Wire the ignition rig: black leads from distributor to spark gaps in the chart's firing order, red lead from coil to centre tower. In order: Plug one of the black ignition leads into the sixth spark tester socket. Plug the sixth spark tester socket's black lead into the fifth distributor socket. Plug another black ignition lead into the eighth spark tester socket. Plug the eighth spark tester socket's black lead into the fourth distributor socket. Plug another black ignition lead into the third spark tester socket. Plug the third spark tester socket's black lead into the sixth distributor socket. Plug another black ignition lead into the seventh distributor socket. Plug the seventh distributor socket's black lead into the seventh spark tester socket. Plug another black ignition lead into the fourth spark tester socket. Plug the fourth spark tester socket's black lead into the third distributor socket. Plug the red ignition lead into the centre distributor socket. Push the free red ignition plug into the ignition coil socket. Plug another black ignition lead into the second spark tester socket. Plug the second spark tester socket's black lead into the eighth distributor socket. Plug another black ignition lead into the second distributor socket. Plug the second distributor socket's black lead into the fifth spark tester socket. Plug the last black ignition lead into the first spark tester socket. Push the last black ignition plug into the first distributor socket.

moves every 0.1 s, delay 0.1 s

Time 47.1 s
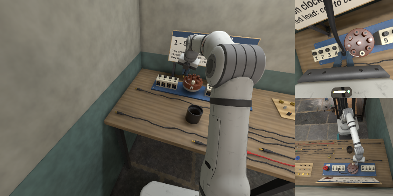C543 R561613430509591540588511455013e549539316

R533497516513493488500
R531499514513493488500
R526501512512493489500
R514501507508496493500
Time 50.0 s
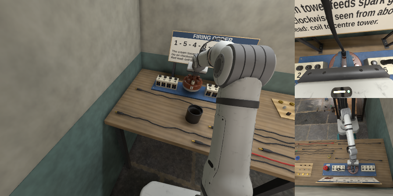C543 R577619438521574564595501468013e553539316

hold
hold
hold
hold
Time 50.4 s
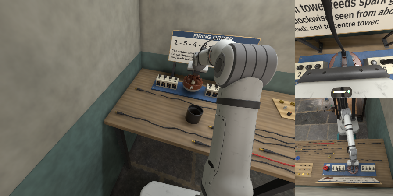C543 R577619438521575563595500468013e553539316

hold
R499496498500500500510
R499496498500500500506
hold
hold
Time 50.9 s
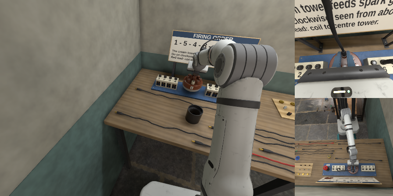C543 R577619438521575563595501469019e552539316

R500499498
R497492490
R495485481499499499506
R494487475494496497500
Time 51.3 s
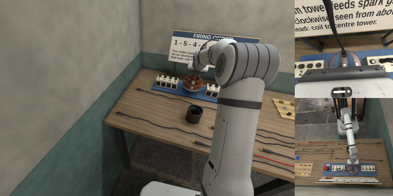C543 R577617436521575563595501468019e552537313

R496493472489492495500
R498498471486490494500
R500501469485489494500
R500504469486490493500
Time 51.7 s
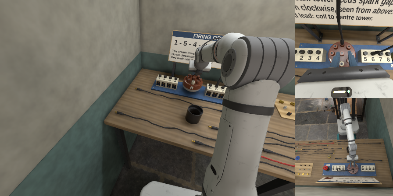C543 R575613424520581555597490479025e551532306

R501505469486490493500
R502506467486490494500
R503507467486490494500
R503508467486490493500
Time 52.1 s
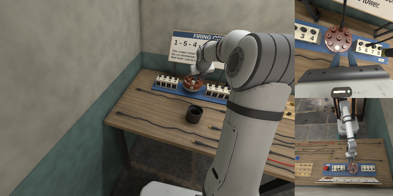C543 R576616408521590538597477500025e550529300

R503508468486490493500
R503508467486490493500
R503508466486490494500
R504508467486490494500
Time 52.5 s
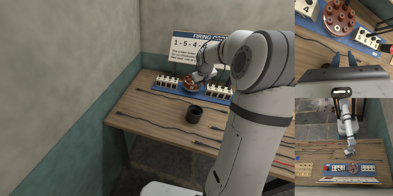C543 R577619396526594525593470518025e549527297

R504508467486489493500
R503509467485489493500
R503508467486490493500
R504508468486490493500
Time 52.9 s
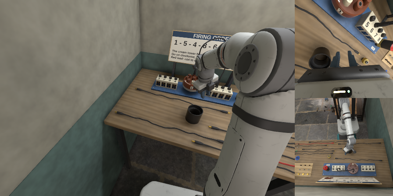C543 R579623380533594508584467542025e548525293

R504508467486490494500
R504509468486490494500
R504509468486490493500
R504509468486490493500
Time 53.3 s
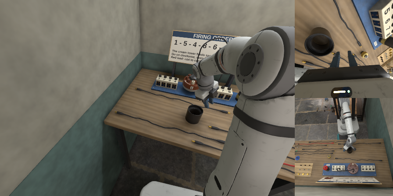C543 R581627365542590494573470561025e547524290

R504509469486490493500
R504509469486490493500
R503509470486490493500
R503509471486490494500
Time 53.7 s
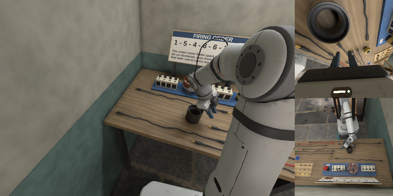C543 R582631353552584485561476576025e546524289

R503509472486490494500
R503508473486490493500
R503508475486490493500
R503508478486490494500
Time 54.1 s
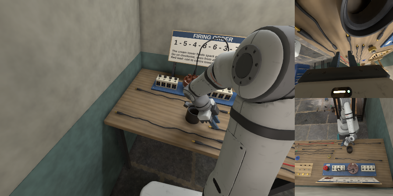C543 R584634341563574477546488588025e544524290

R503507482487490494500
R501503489492494496500
R500501496
hold
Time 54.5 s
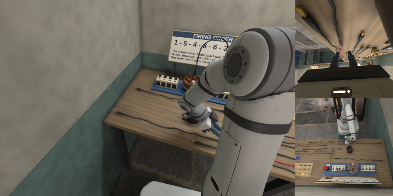C543 R585637333572564474533500594025e543525293

hold
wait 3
R500501500
hold
R500500500
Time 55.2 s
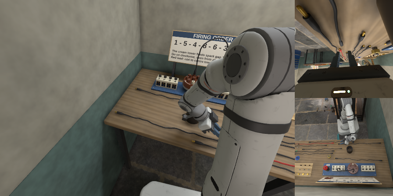C543 R585637333572564474534500594025e543525293

hold
hold
R499507495504499499500
R499514491507499498500
R508518490505499498500
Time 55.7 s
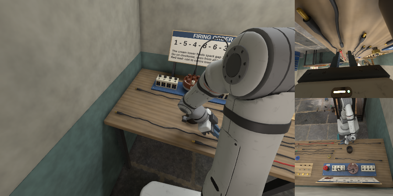C543 R585640332573564477533496594025e543525293

R517520493
R517517495
R512512496
R507508498
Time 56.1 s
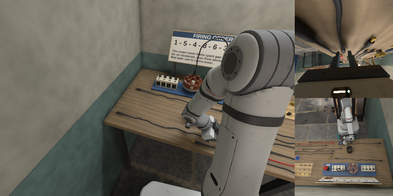C543 R591648329574564479532493594025e546527298

R504506500
R501503500
hold
R501502500500500500475
hold
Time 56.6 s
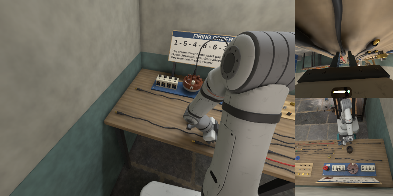C543 R592649329574564479532493594025e546528300

hold
R501501501
hold
hold
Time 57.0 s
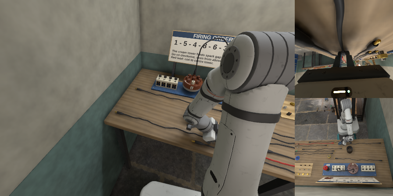C543 R592649329574564479533494594013e546528300

hold
hold
R500490501506504503500
R499479501512509507500
R495470500515511508500
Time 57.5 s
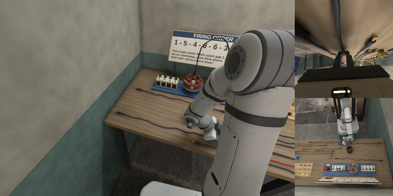C543 R592645329569569480539487591013e547525292

R490467502515511507500
R488466504514511507500
R488466505514511508500
R489468507514511508500
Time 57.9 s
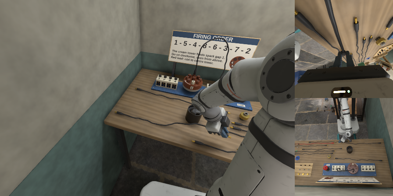C543 R587630330558580486556474579013e545519272

R490471509514511508500
R494475514514511507500
R498478518514511507500
R503483522514510508500
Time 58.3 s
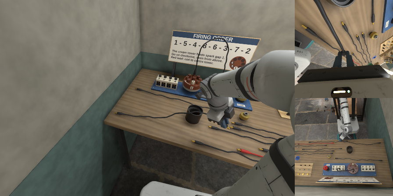C543 R584620335548587494569466564013e544518262

R507488525514510508500
R512492529514511507500
R516495532514511507500
R519498535515511507500
